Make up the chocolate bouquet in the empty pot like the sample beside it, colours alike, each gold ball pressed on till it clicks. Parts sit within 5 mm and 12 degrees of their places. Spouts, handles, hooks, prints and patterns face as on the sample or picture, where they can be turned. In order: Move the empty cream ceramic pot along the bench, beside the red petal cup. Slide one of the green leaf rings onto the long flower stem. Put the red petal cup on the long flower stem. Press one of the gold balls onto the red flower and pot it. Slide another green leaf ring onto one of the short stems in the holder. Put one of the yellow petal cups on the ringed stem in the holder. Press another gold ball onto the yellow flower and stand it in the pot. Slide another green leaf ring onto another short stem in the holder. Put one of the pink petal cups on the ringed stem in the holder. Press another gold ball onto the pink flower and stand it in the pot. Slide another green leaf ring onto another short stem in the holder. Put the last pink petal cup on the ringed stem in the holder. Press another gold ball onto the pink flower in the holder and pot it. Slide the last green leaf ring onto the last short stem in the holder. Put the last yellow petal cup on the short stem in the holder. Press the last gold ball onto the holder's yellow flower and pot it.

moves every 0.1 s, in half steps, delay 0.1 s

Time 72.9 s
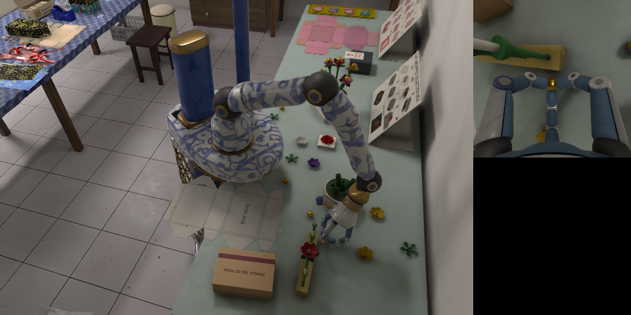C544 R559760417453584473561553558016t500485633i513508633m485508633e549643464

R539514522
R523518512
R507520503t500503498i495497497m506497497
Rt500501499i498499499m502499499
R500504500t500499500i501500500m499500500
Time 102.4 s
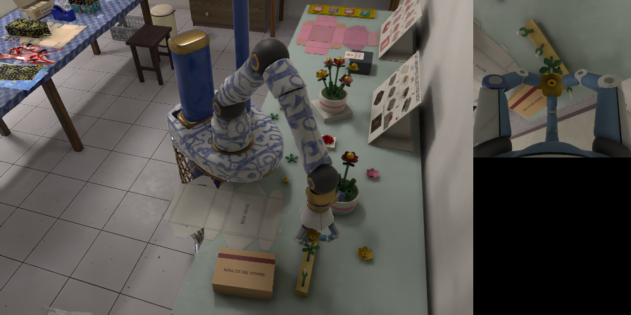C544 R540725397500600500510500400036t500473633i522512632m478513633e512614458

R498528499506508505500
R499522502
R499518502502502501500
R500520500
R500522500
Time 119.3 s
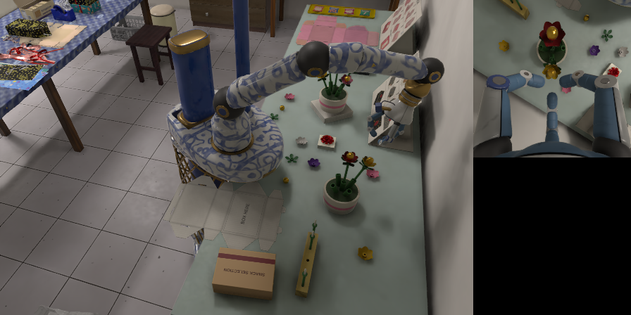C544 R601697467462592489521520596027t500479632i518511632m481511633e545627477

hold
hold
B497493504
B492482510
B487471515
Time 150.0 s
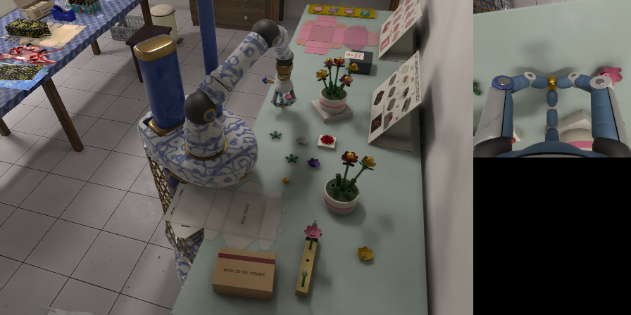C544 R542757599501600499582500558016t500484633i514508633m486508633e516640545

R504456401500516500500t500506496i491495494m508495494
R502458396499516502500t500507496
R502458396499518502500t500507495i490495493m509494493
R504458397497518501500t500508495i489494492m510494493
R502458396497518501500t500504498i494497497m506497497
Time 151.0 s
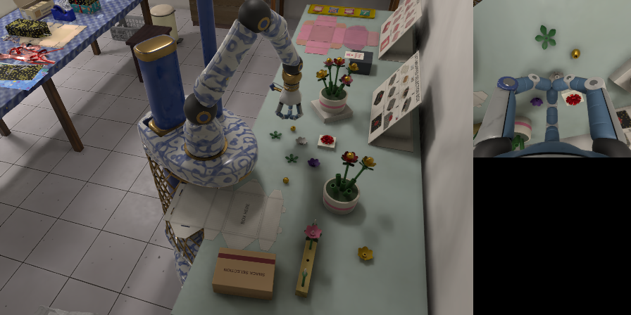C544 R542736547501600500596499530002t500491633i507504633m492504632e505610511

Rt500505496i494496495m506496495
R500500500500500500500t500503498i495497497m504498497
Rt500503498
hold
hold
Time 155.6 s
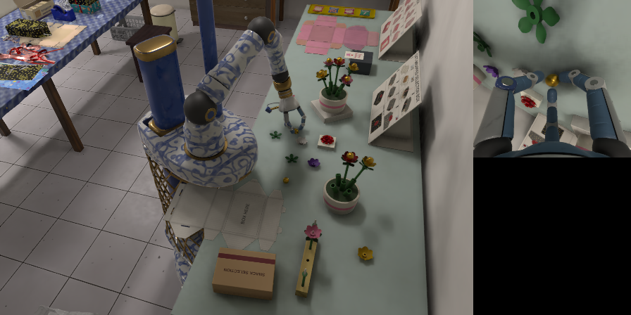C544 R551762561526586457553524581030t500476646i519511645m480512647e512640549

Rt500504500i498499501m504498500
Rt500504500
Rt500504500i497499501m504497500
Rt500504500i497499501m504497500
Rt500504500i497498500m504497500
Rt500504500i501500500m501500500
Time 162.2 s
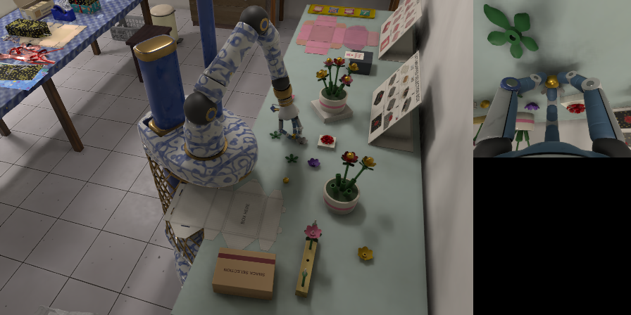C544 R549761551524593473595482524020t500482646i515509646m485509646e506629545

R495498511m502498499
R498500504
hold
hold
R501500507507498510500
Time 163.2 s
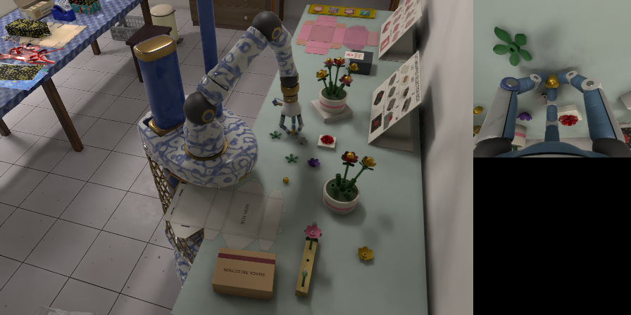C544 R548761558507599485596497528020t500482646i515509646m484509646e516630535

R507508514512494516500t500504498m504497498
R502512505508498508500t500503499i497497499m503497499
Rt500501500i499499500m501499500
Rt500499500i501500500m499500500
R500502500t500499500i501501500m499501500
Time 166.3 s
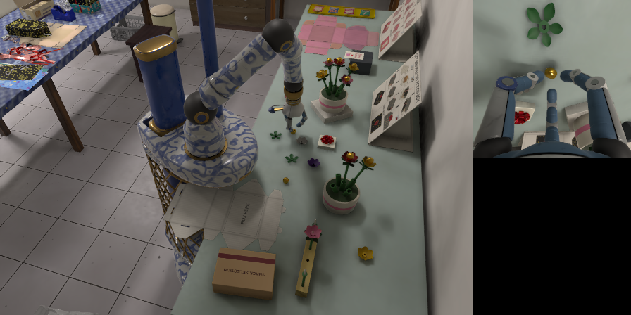C544 R548755558507599515543483589031t500477647i521512647m479512647e523625509

hold
R499506497506508496500
R500512496512514492500
R498518495515518491500
R497520497515518491500
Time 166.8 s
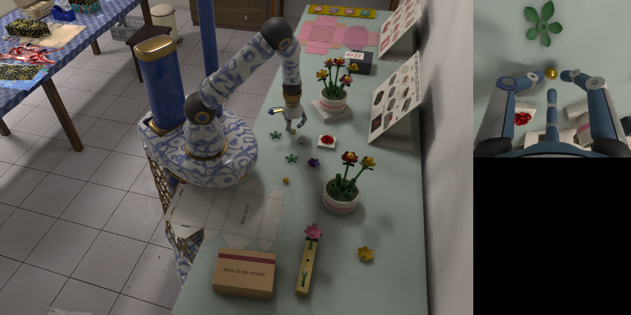C544 R548756558511597520546477586031t500477647i521512647m479512647e521624512

R502518501510510493500
R505518504503504497500
R505518502
R503516503
R501510503
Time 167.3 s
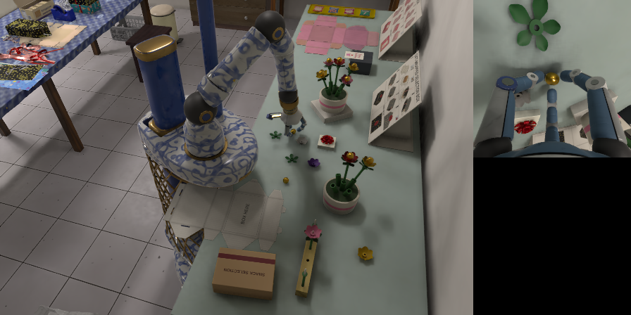C544 R549762558517595526552469580031t500477647i521512647m479512647e517625524

Rt500499500
Rt500501501i498499500m502499500
Rt500503501i496498500m504498500
Rt500504501i496498500m504498500
Rt500504500i496498500m504498500
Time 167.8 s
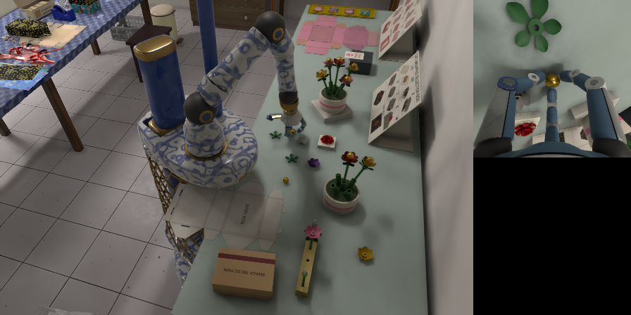C544 R549763559517595525552470580029t500479646i520511647m480511647e518626525

Rt500505500i496498500m504498500
Rt500501500i495497500m505498500
Rt500502499i497498498m503498498
Rt500504497i494496496m506496496
Rt500504498
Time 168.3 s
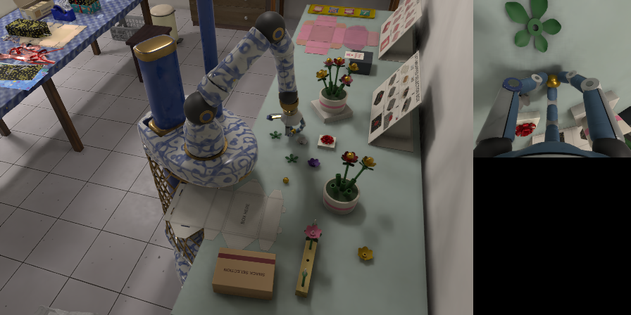C544 R549763559517595525552469580020t500483647i516509647m484509647e518626526

R500492500i494497497
R500486500i495498498m504498498
R500484500
R500484500
hold
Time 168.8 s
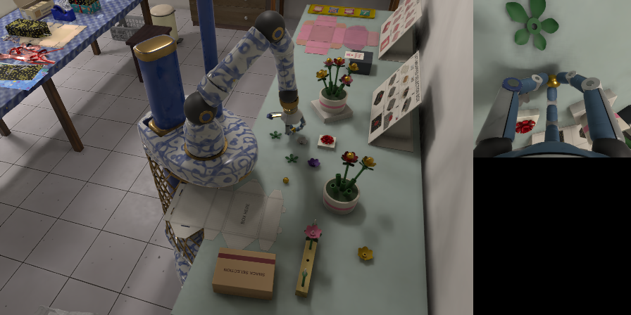C544 R549761559517595525552469580017t500484646i515508646m485508646e517625524

hold
hold
R500488500497498501500
R499478502493496501500
R501482503481492503500e514500463
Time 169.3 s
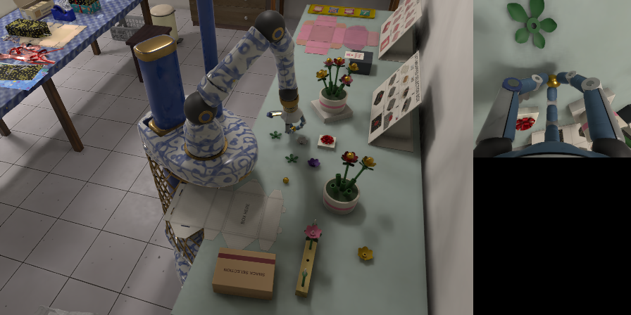C544 R549759559517595525551470580017t500484646i515508646m485508646e517623521

R501492507472488505500e526516470
R505496509468486508500e526526490
R503498508468486508500e521528512
R500502509466486507500
R501502507466486507500
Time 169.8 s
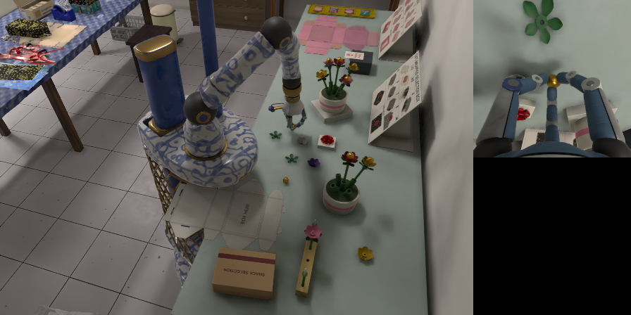C544 R550756560510599503543493590017t500484646i515508646m485508646e522627517

R501502507466486507500
R500502509466486507500
R500502509466486507500
R501502507466486507500
R501502507467486505500
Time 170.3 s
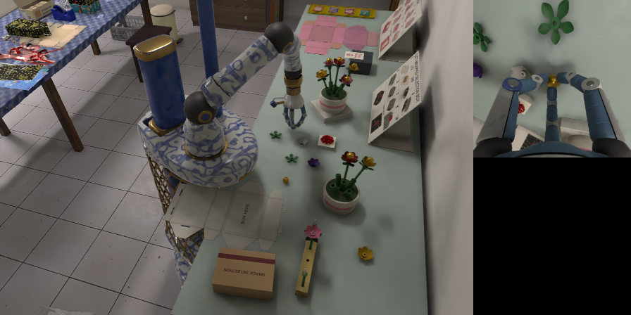C544 R550757561505597476532521592017t500484646i515508646m485508646e525636528

R501504507467486505500
R501504507466486507500
R501504507466486507500
R501504507467486505500
R501504507467486505500
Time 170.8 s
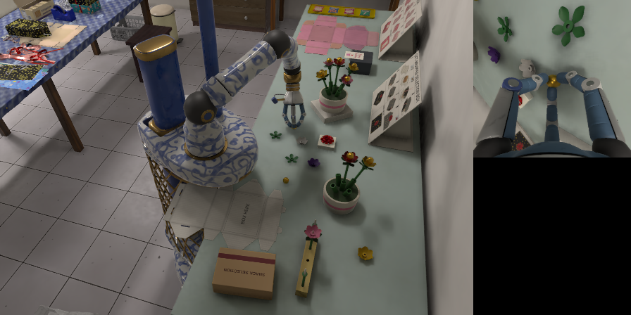C544 R550757562503584446516553583017t500484646i515508646m485508646e524650541

R499504506467486505500
R499504506466486507500
R499504506466486507500
R501506507467486505500
R500512504472488505500
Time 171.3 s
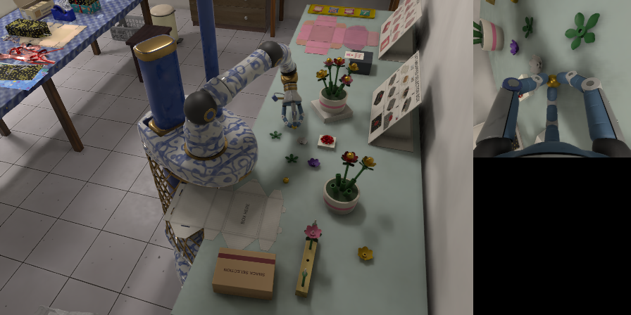C544 R550757563505566425504575567017t500484646i515508646m485508646e519667554

R498516504479490504500
R500518500487492501500
R500518500493496501500
R500518500
R500516500i497499499m502498499
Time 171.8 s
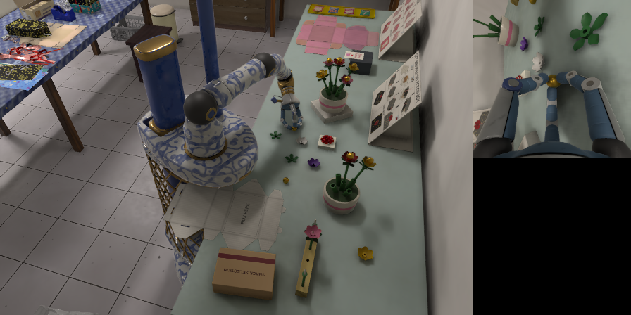C544 R551761564510551414495586550017t500484646i515508646m485508646e514681560

Rt500501500i499500500m501499500
Rt500499500i501500500m500501500
Rt500499500i501501500m499501500
Rt500498500i502502500m498502500
Rt500498500i502502500m498502500
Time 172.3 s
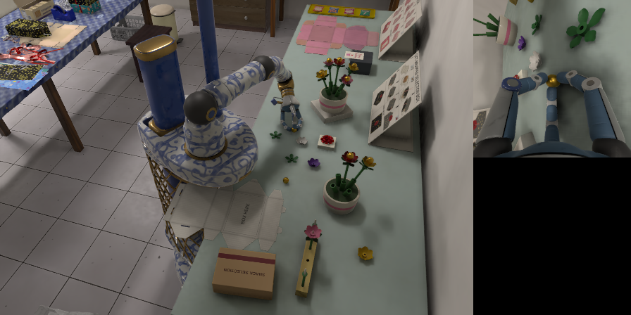C544 R551763564510550414495587550019t500483646i516508646m485508646e514683561

Rt500498500m498502500
Ri503502500m498502500
R500500500t500498499i504503500m497503500
R499496508t500498500i505504501m495504501
R498490519i505505501m495504501
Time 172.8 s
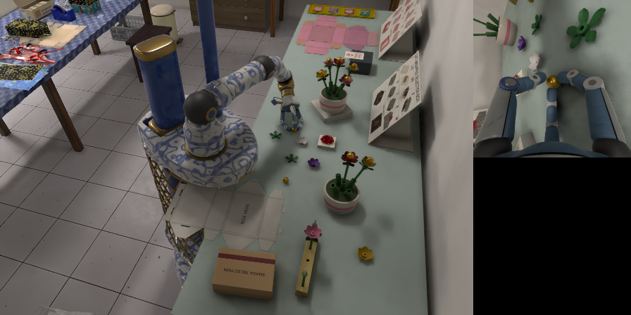C544 R551763564510550414495587550023t500480646i518509645m483509645e514683560

R497486523503500499500
R497482521509500500500t500498500i500500501m500500501
R500484511521500503500m501499500
R500486500531500505500m501499500
R500488491535500505500
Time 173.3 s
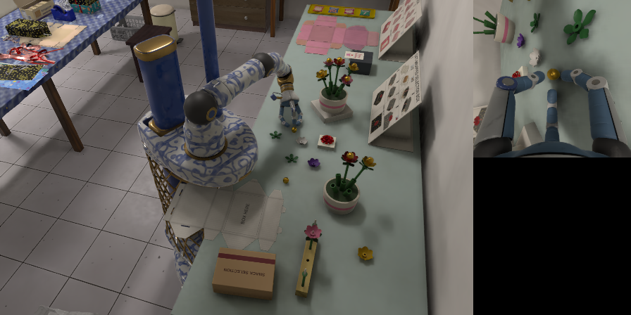C544 R550760569510556418495583556032t500477646i522512647m479512646e514678560

R500488489535500505500
R500488489534500506500t500499501
R500488489534502506500
R501490487535502505500
R501490487535500505500e525440430
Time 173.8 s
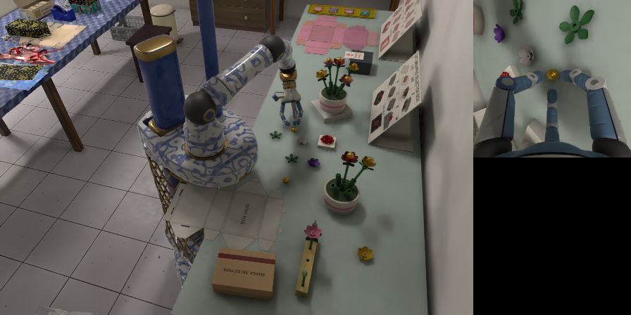C544 R550758567508579440492561579032t500476647i521512647m479512646e522655547

R500490489534500506500
R503490488534500506500
R503490488535500505500
R501492487535502505500
R501492487536500507500
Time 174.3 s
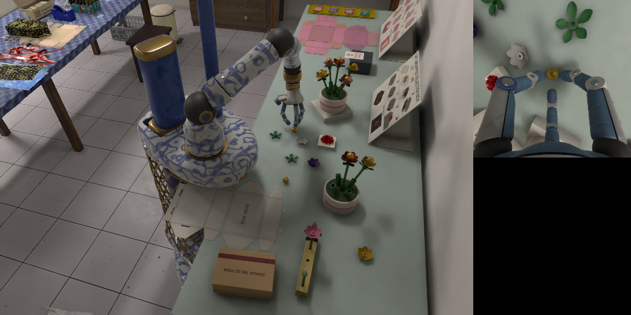C544 R551756565505595468490532594032t500476647i521512647m479512646e526641529

R501492487534500506500
R500492489531500505500
R500492491527500503500
R501496494516500503500
hold
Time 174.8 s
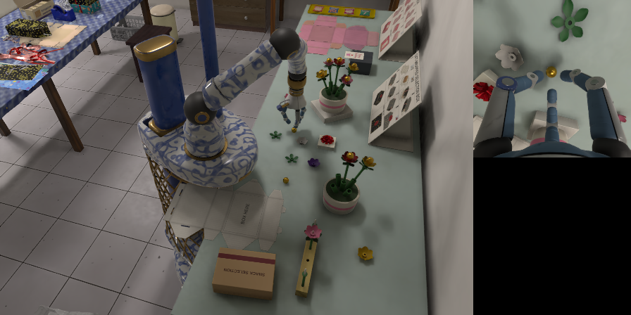C544 R550754563501600497489503599032t500476647i521512647m479512646e528633512

hold
hold
hold
hold
hold
R499500497
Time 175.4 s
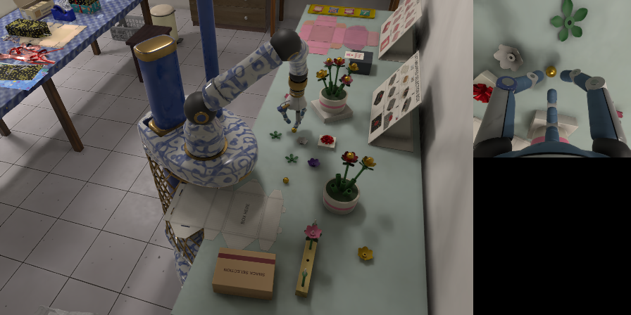C544 R551754563501600500489500599032t500476647i521512647m479512646e528633510

hold
R500500500
hold
R500500500
Rt500497501i502502501m497502501
Rt500483504i514508504m486509504
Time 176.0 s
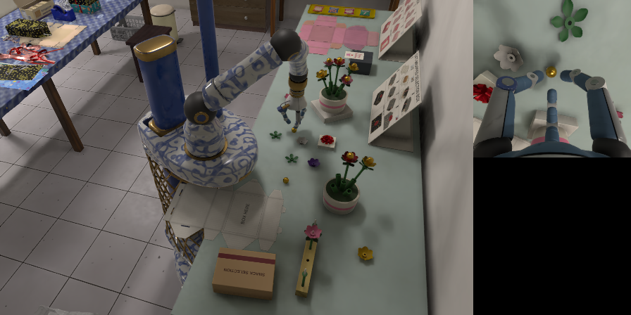C544 R550754563501600500489500599032t500476647i521512647m479512646e528633510

Rt500463505i532519505m468519505
Rt500454500i541524500m458524500
Rt500462496i536521495m464521496
Rt500477494
Rt500489497
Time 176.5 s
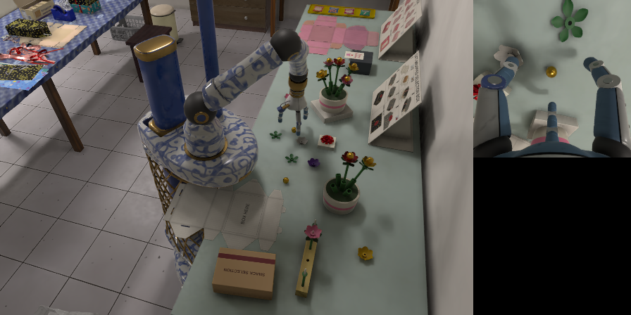C544 R550754563501600500489500599127t500428650i561535650m438536650e528633510

Rt500495498
Rm499500499
Rt500501500
Rt500508500i495497500m504497500
Rt500513500i490494500m509495500
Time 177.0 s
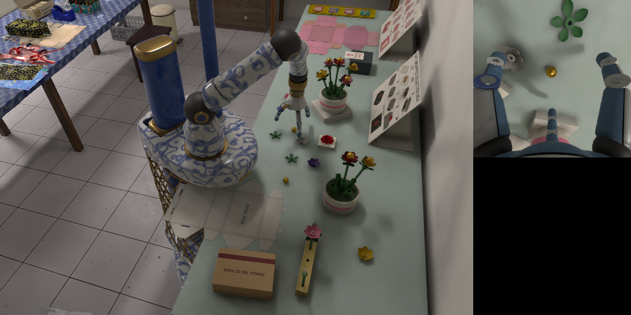C544 R550754563501600500489500599142t500417646i570541647m430541647e528633510

Rt500512500i490494500m510494500
Rt500509500i491494500m509495500
Rt500506500i490494500m509495500
Rt500505500i490494500m509495500
Rt500505500i490495500m509495500
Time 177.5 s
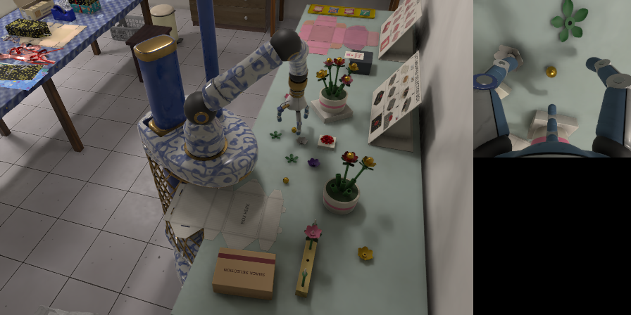C544 R550754563501600500489500599115t500434647i556532647m443533647e528633510

Rt500507500i490495500m509495500
Rt500508500i490494500m509495500
Rt500508500i490494498m510494500
Rt500508500i490494494m510494497
Rt500508500i490494490m510494493
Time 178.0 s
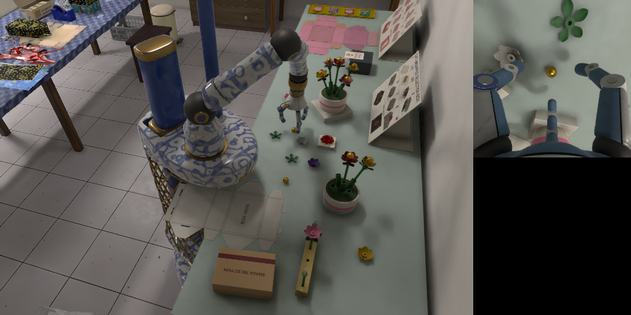C544 R550754563501600500489500599086t500444647i541523646m457525647e528633510

Rt500508500i489494488m510494489
Rt500510496i490494492m510494489
Rt500512491i491495495m510495492
Rt500511488m509495496
Rt500512490
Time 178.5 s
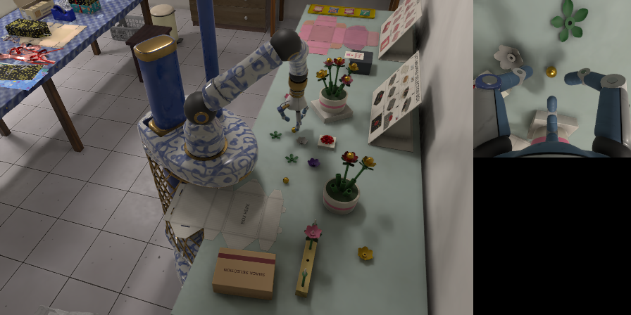C544 R550754563501600500489500599050t500460643i524514633m474515634e528633510

Rt500510494i498499500
Rt500507497
Rt500505499
Rt500494503i498499499m502499499
Rt500499500i491495495m509495495
